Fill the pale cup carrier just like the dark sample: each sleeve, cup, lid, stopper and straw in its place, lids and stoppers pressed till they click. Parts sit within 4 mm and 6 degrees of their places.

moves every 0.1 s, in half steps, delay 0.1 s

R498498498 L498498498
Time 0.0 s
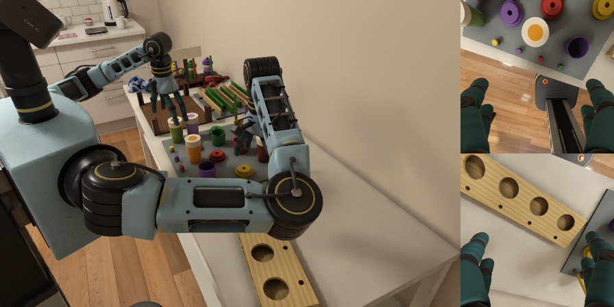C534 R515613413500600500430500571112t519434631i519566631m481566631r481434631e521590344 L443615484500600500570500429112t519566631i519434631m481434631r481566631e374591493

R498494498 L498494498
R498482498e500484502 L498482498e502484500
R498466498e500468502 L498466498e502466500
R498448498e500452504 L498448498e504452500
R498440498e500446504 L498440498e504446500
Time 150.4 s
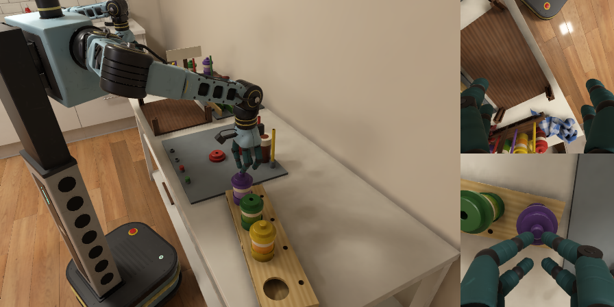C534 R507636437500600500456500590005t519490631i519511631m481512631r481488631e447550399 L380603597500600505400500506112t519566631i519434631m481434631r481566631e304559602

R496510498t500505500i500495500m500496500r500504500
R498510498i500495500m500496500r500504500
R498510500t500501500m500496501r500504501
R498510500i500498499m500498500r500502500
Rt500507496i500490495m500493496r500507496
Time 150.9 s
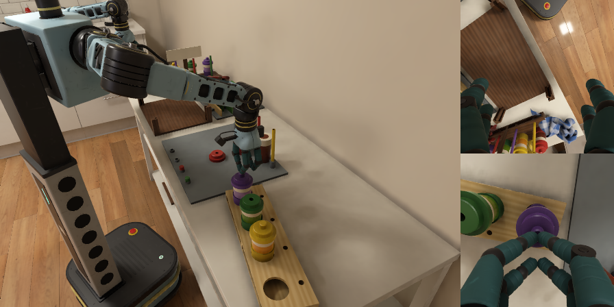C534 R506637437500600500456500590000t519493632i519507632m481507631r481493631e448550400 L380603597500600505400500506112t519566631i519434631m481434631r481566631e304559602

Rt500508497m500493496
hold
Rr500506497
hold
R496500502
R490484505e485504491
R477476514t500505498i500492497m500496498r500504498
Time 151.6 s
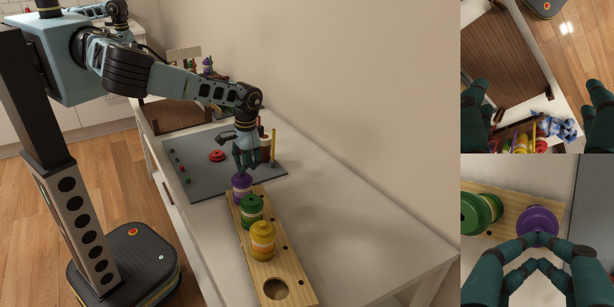C534 R506637438500600499456500590000t519495631i519507631m481506630r481494630e448550399 L380603597500600505400500506112t519566631i519434631m481434631r481566631e304559602

R456474526t500496499i500502499m500504500r500496500
R434490539t500487500i500511500m500512501r500488501
R413514553t500485500i500514500m500514501r500486501
R403536560
R400552562
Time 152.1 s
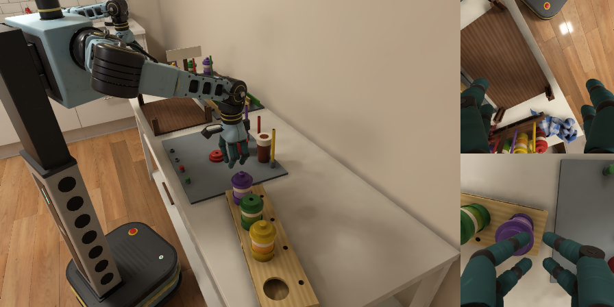C534 R493637446501600499456501590021t519481631i519518631m481518631r481482631e444549398 L380603597500600505400500506112t519566631i519434631m481434631r481566631e304560603

R400558562e517504506
R400560562502500502500e527514513
R400560562e536522519
R400562562
R405560560
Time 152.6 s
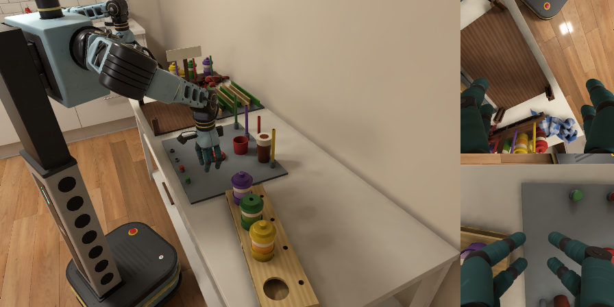C534 R472650459500600499456501590026t519479631i519521631m481521631r481479631e450551401 L380603597500600505400500506112t519566631i519434631m481434631r481566631e304559603

R413558555
R430550543
R449542529
R468530517
hold
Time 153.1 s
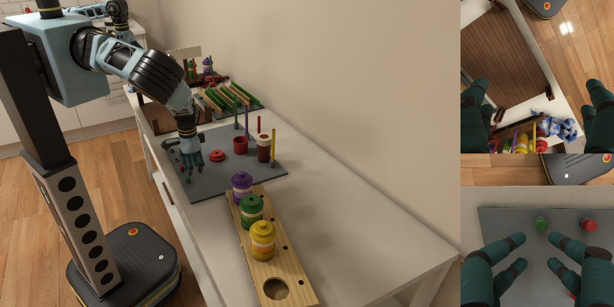C534 R459660468500600500456500590026t519479631i519521631m481521631r481479631e461557409 L380603597500600505400500506112t519566631i519434631m481434631r481566631e304559602

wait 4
R500500498
hold
R500500498
hold
hold
R500518498
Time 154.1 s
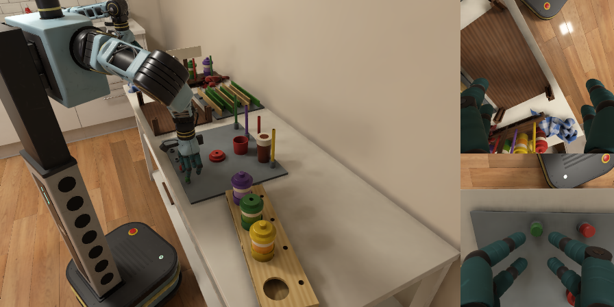C534 R458661468500600500456500590026t519479631i519521631m481521631r481479631e461558409 L380603597500600505400500506112t519566631i519434631m481434631r481566631e304559602

R500534496t500505500i500495500m500495500r500505500
R500542496
R498538498t500505500i500495500m500495500r500505500
R498524498t500505500i500495500m500494500r500505500
R498512498t500505500i500495500m500495500r500505500
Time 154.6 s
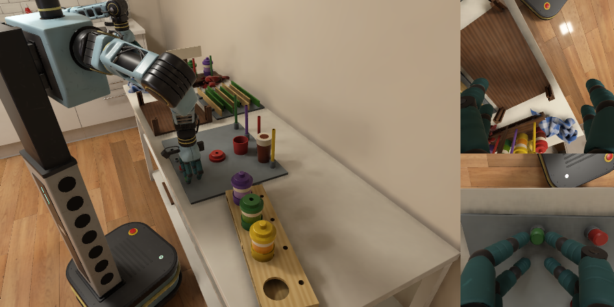C534 R458669468500600500456500590016t519484631i519516631m481515631r481485631e465561413 L380603597500600505400500506112t519566631i519434631m481434631r481566631e304559602

Rt500499500i500500499m500495500r500505500
Rt500499500m500494500r500505500
Rm500494500r500505500
Rm500494500r500505500
Ri500501501m500495500r500505500
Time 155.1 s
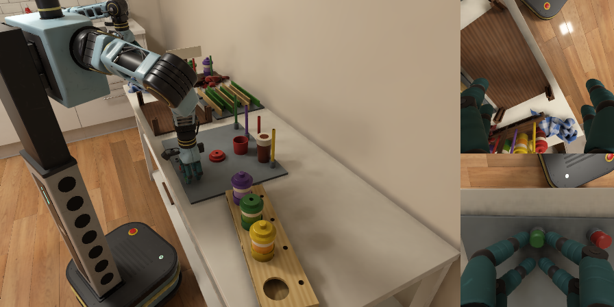C534 R458669468500600500456500590017t519484631i519517631m481507631r481492631e465561413 L380603597500600505400500506112t519566631i519434631m481434631r481566631e304559602

Rt500504498i500497499m500496498r500503498
Rt500510496i500488496m500488493r500512494
Rt500515494i500479491m500480488r500519489
Rt500515494i500477490m500479487r500521488
Rm500480488
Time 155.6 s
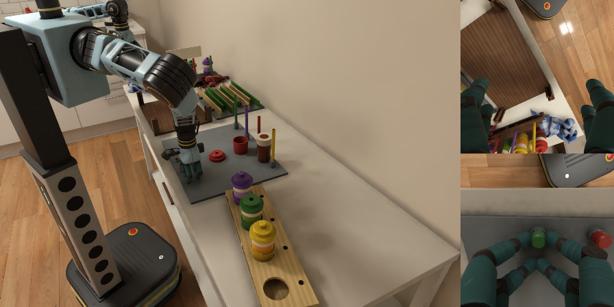C534 R458669468500600500456500590012t519488630i519516630m481504630r481494630e465561413 L380603597500600505400500506112t519566631i519434631m481434631r481566631e304559602

R498494500t500513495
R498490500
R498482500
R498476500
R500470498
R500470498
